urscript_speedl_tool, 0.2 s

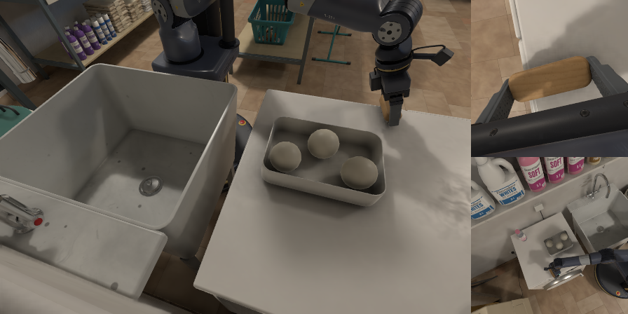R 392 412 466, 36 93 -8, -20 -1 -98, 94. Camera 732, -3 79 61, 100 4 0

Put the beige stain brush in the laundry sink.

speedl(in_tool([-0.031, 0.007, -0.083, 0.00, 0.00, 0.00]), a=5)
rq_move(61)
